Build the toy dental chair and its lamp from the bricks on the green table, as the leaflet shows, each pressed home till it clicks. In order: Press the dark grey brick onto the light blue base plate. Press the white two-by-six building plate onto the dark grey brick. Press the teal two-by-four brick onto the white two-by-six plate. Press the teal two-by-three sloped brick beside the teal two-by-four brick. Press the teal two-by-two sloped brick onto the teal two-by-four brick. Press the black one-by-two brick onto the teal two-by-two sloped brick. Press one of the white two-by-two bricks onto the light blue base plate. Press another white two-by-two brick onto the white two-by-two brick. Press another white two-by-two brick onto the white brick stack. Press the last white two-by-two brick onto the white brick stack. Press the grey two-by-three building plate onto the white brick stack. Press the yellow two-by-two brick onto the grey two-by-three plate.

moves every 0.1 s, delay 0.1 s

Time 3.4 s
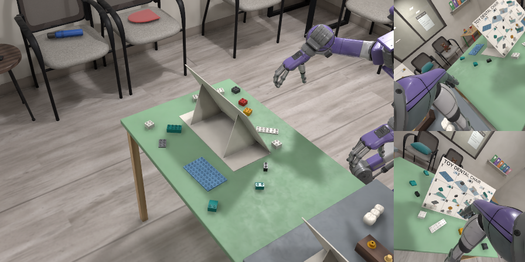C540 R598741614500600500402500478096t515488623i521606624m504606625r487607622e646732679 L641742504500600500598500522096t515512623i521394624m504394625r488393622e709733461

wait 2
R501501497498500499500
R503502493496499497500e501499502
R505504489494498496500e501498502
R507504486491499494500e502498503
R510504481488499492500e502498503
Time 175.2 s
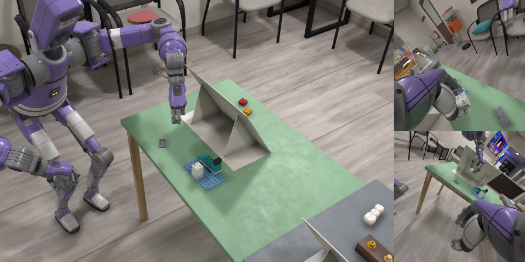C540 R384767498500600500585500553036t515521624i524573626m506572625r490540566e297723510 L478755574500600500487500599025t515476624i523435626m506435625r490457556e462709671

B502489500
B504481500
B505475500
B506470499
B506468499
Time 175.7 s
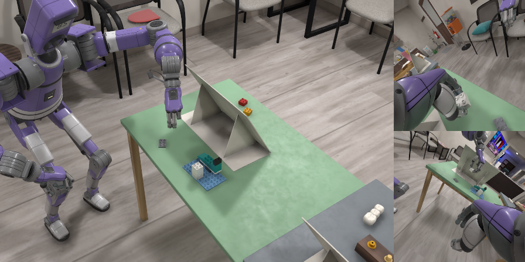C540 R379767490500600500585500553036t515521624i524573626m506572625r490540566e294723504 L474755566500600500487500599025t515476624i523435626m506435625r490457556e458709664

B506469499
B505472500
B504475500
B503481500
B503488499
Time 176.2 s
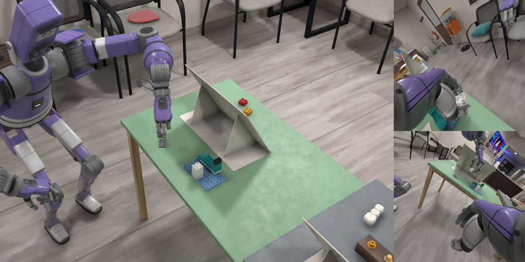C540 R370767476500600500585500553036t515521624i524573626m506572625r490540566e284723490 L465755552500600500487500599025t515476624i523435626m506435625r490457556e449709650

hold
hold
hold
Lt502466487
hold
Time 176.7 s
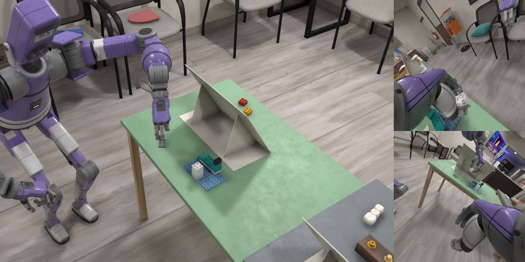C540 R369767475500600500585500553036t515521624i524573626m506572625r490540566e283723487 L464755551500600500487500599025t515476624i523435626m506435625r490457556e448709647

hold
hold
L507503497500497500500
L515506492500494500500
L524511487500490500500
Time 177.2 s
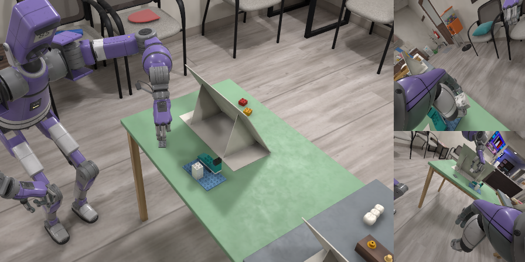C540 R369767475500600500585500553036t515521624i524573626m506572625r490540566e283723487 L466756550500600500484500599025t513475624i523436625m506434625r490457556e448709646

L532514483500486500500
L537516480500484500500
L539517479500484499500e502504468
L539516480499484499500e501502466
L537515480499484499500t505466487
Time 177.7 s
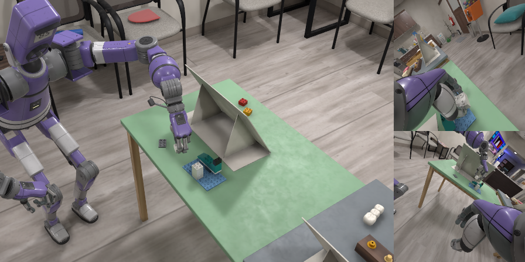C540 R369767475500600500585500553036t515521624i524573626m506572625r490540566e283723487 L485764539499600501459499591025t513475624i523436625m506434625r490457556e449712633

L532513483500486499500
L526512486500489499500
L518510491499493498500
L512508494499495498500
L506506497
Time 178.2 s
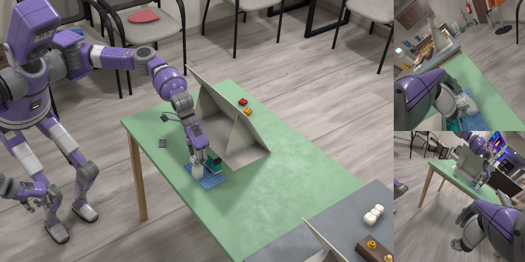C540 R369767475500600500585500553036t515521624i524573626m506572625r490540566e283723487 L499771532500600500441500581025t514475624i523436625m506434625r490457556e448715617

L501503498
L500502500
L500502500
hold
L500501500
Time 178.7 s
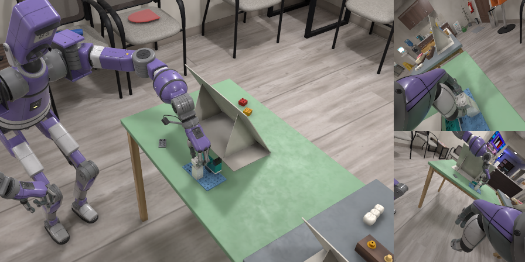C540 R369767475500600500585500553036t515521624i524573626m506572625r490540566e283723487 L500772532500600500440500580025t514475624i523436625m506434625r490457556e448717615

hold
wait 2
L501502499500497502500
L502503498499494503500
L501503499
L500502500
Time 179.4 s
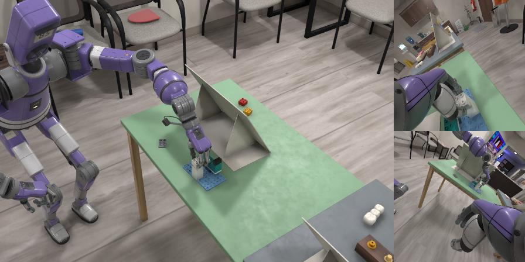C540 R369767475500600500585500553036t515521624i524573626m506572625r490540566e283723487 L500773531498600499436500577025t514475624i523436625m506434625r490457556e447717614

L500502500
L500503500
L500504500t506466487
L500506500
L500508500
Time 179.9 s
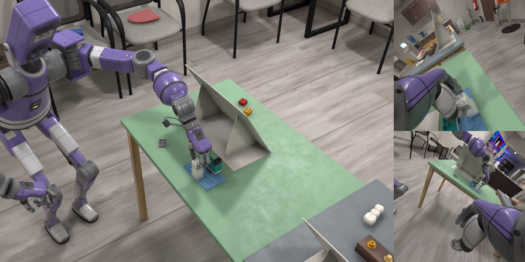C540 R369767475500600500585500553036t515521624i524573626m506572625r490540566e283723487 L500774531498600499436500577025t514475624i523436625m506435625r490457556e447718614

L499510501
L499512501
L499511501
hold
hold
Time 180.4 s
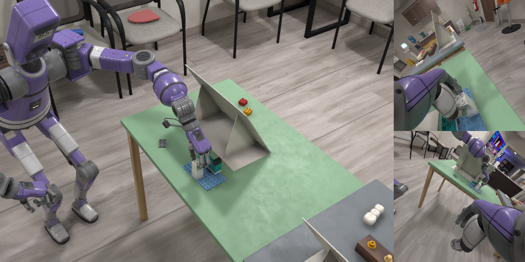C540 R369767475500600500585500553036t515521624i524573626m506572625r490540566e283723487 L500775531499600498436501577025t514475624i523436625m506435625r490457556e447718614

L500506500
L500502500
L500501500
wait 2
Lt503482496i500509498m499507498
L500501500t500501500i500501500m500501500
Li500499500m500499500
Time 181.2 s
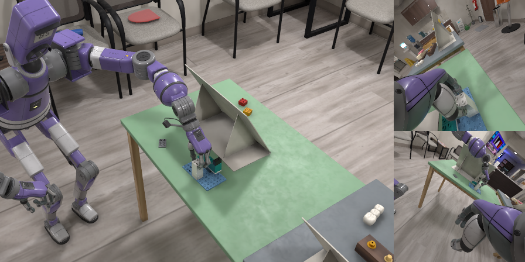C540 R369767475500600500585500553036t515521624i524573626m506572625r490540566e283723487 L500775531498600499436500577026t514476624i523435625m506434625r490457556e447718614

L500501500t500501500i499499500m500499500
L500500500t500501500i499498500m500498500
L500498500t500502500i500497500m500497500
L500490500t501503500i500494500m500494500r500502504
L500482500t501501500i501495500m500496500r500501505e500488501
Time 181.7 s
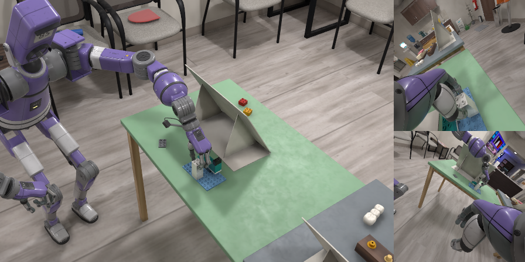C540 R369767475500600500585500553036t515521624i524573626m506572625r490540566e283723487 L500774531498600499436499577033t514479624i523432626m506431625r490457556e447718614

L500480500r500501505
L500483500t500499500r500501505
L500491500t500499500r500501504
Lr500501504
Lt500499500
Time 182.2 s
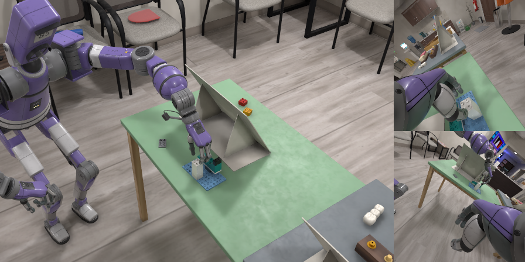C540 R369767475500600500585500553036t515521624i524573626m506572625r490540566e283723487 L500766531498600499436500577037t515480624i523428626m506428625r490459564e447714615

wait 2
Lt500503501i500495501m500504498
Lt500513502i497484502m499517487
Lt500525501i496474500m499524471
Lt501528498i495474497m500523457
Lt500520496i494484496m501512468
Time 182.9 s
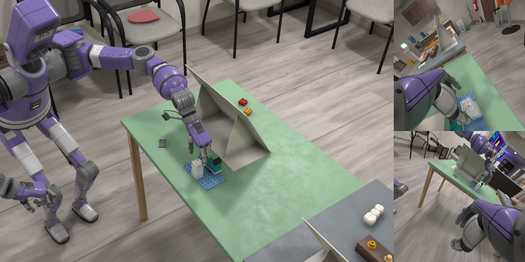C540 R369767475500600500585500553036t515521624i524573626m506572625r490540566e283723487 L500766531498600499436500577055t515498626i520406627m505450603r490460566e447714615

Lm501501483
Lm501500492
Lt500501500m500500496
hold
hold
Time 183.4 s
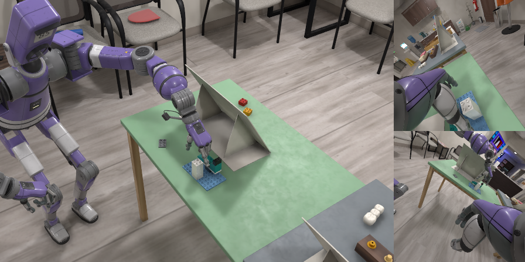C540 R369767475500600500585500553036t515521624i524573626m506572625r490540566e283723487 L500766531498600499436500577071t515512623i515397625m506456575r490460566e447714615

L499500501500499500500t500497501i500501500
L495501507500497500500t500489502i500506501
L489501515500494500500t500489501i500511500
L481502525500490500500t500488500i500508499
L474502533500486500500t500491497i500505498
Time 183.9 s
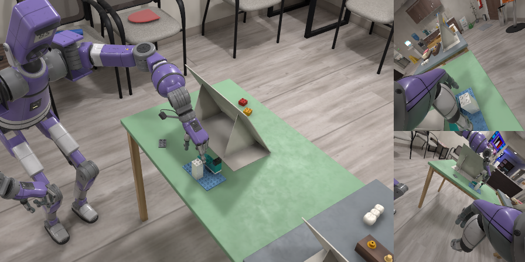C540 R369767475500600500585500553036t515521624i524573626m506572625r490540566e283723487 L497767536498600499431500572054t515501625i515408627m506456575r490460566e448712620

L471503538500484500500t500490491i500507490e501491542
L470503539501484500500t501488483i501511483e498491540
L470503539501484501500t501491485i501510484e497496534
L471503539501484501500t500494495i500503498e496499532
L471503539501484500500t500492498i500506499m500500498r500500498e495501529
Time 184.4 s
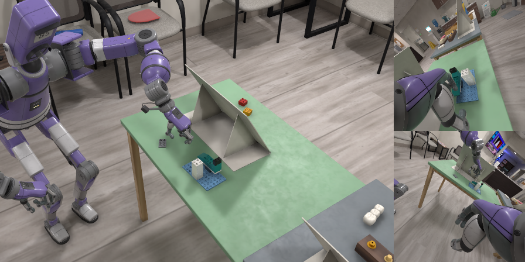C540 R369767475500600500585500553036t515521624i524573626m506572625r490540566e283723487 L481768556500600498412501548030t516485608i516422609m506456575r490460566e448708642

L470504539501484500500t500498498i500503498m500500499r501500500e495502527
L470507539502483501500t500496498i501505497m500500499r500500499
L472513537502483501500t501487495i502513493m500500497r500500497
L479526527502484501500t500502499i500498499m500500501r500500501
L487537517502484501500t500505500
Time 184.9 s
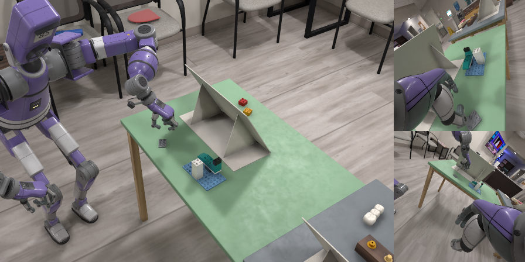C540 R369767475500600500585500553036t515521624i524573626m506572625r490540566e283723487 L465773577501600498402501519013t516473605i518433605m506456572r490460564e445711657

L494538508501486500500e505510486
L498534502501490500500e505509482
L499525501501493500500e504507488
L500517501
L500509500
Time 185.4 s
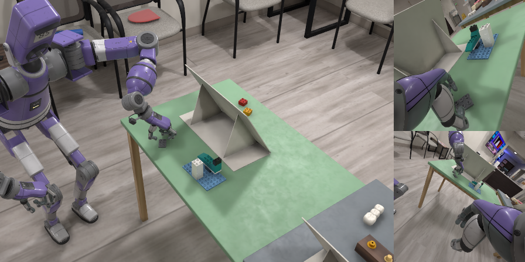C540 R369767475500600500585500553036t515521624i524573626m506572625r490540566e283723487 L463790580500600500400500499026t516481606i516424607m506456574r490460566e447716651

hold
L500501500
hold
hold
hold
L500505500
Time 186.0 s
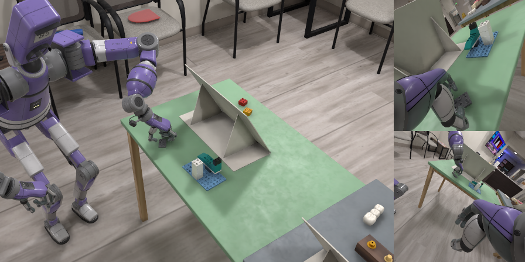C540 R369767475500600500585500553036t515521624i524573626m506572625r490540566e283723487 L463792580501600500400501499026t516481606i516424607m506456574r490460566e448717650

L500510501
L500510501
L500508500
L500505499
L500503500
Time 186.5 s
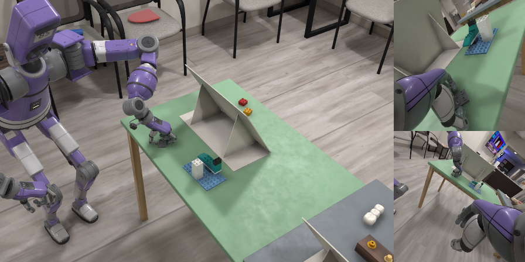C540 R369767475500600500585500553036t515521624i524573626m506572625r490540566e283723487 L463796580501600500400501499026t516481606i516424607m506456574r490460566e448719649

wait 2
Lt501495500i501504501
hold
Li500505500
Li500505500
Li500505500
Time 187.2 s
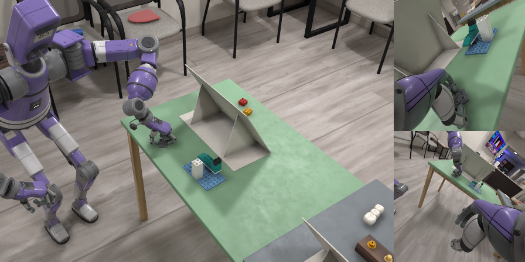C540 R369767475500600500585500553036t515521624i524573626m506572625r490540566e283723487 L463796580501600500400501499020t517477606i517428607m506456574r490460566e448719649

Lt500499500i500504500
Lt500497500i500504500
Lt500499500i500501500
Lt500496499i501504499m500500497r500500498
Lt500493498i501508497r500500497
L500500500t500492498m500500497
L500498500t501491497i502510497m500500497r500500497
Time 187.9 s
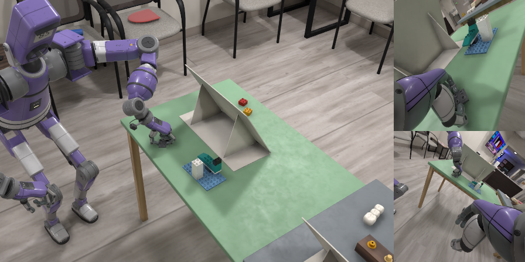C540 R369767475500600500585500553036t515521624i524573626m506572625r490540566e283723487 L463796580501600500400501499016t517475606i517433607m506456572r490460565e448719649

L500495500m500500497r500500497
L500493500t501490496m500500497r500500497
L500488500i501510496m500500497r500500497
L500483500
L502476497500504500500m500500497r500499497
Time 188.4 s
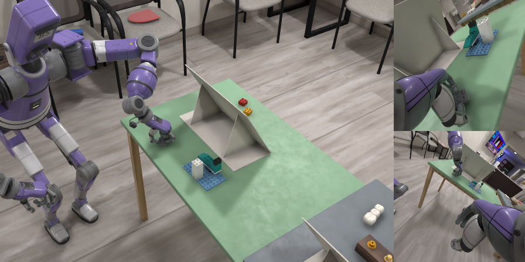C540 R369767475500600500585500553036t515521624i524573626m506572625r490540566e283723487 L463793580500600500400500499015t517475607i518433608m506456567r490460560e447718650

L506467493500511501500e497484511
L512468485500516501500m500500497
L519476475500518500500m500499498r500499499
L525485469500518500500
L527491467500517500500
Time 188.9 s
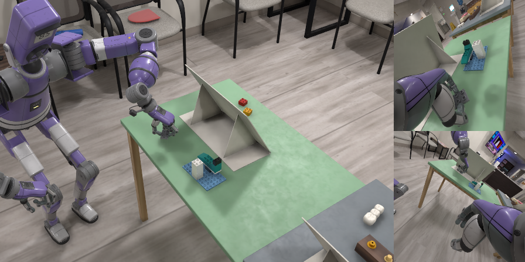C540 R369767475500600500585500553036t515521624i524573626m506572625r490540566e283723487 L468778574500600500402500520015t518475607i517433608m506456563r490458557e447712653

L528494465500517500500r499499499e504494479
L527495466499517500500e503493478
L528494466499518499500
L528495466499518499500
L527496466500517500500
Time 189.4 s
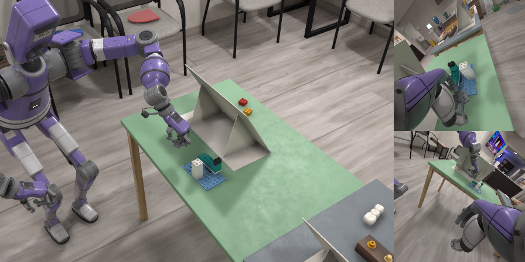C540 R369767475500600500585500553036t515521624i524573626m506572625r490540566e283722487 L483774555500600500414500552016t518475607i517433608m506455563r489457556e449709641

L527495465499517500500
L525496468499516499500
L523497472499515499500
L519499477499511500500
L513502485500506500500
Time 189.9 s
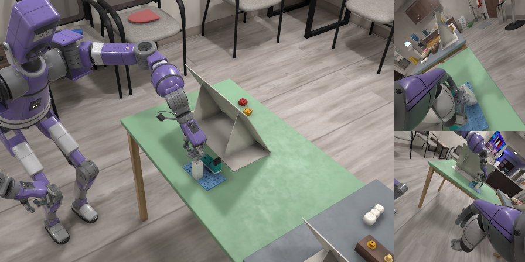C540 R369767475500600500585500553036t515521624i524573626m506572625r490540566e283722487 L497771537500600500435500576016t518475607i517433608m506455563r489457556e449713622

L507504492500504499500
L503504496
L500503499
L500502500
hold
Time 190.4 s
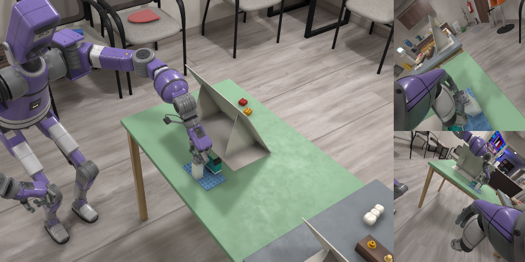C540 R369767475500600500585500553036t515521624i524573626m506572625r490540566e283722487 L501772532500600500440500580016t518475607i517433608m506455563r489457556e447716615

L500502500
hold
hold
hold
hold
L501501501498501503500
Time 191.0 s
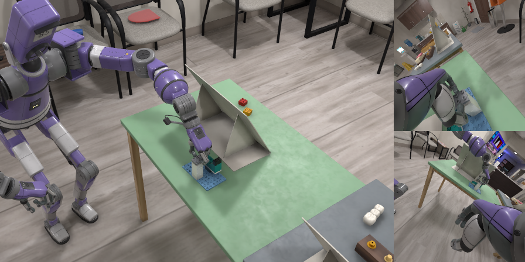C540 R369767475500600500585500553036t515521624i524573626m506572625r490540566e283722487 L501773532500600500440500580016t518475607i517433608m506455563r489457556e447717615

L501501501496502505500
L501502501497502503500
hold
L500502500
L500503500
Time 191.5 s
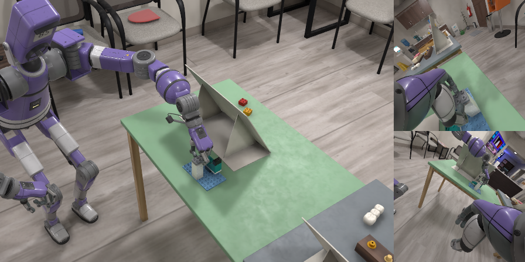C540 R369767475500600500585500553036t515521624i524573626m506572625r490540566e283722487 L501774532496600496442501582016t518475607i517433608m506455563r489457556e447718615

L500504500
L500504500
L500504500
L500505500
hold
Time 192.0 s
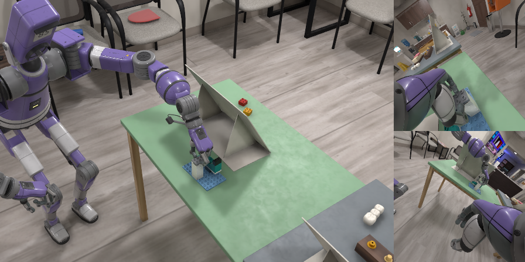C540 R369767475500600500585500553036t515521624i524573626m506572625r490540566e283722487 L501775533496600496442501582016t518475607i517433608m506455563r489457556e447719615

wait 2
L500502500t500495499i501505498
L500501500t501500500i500501500
L500500500t500501500i500499500
Lt500502500i500498500
L499499500t499503500i500498500
L500497500t499503500i499497500
L500493500e501492500
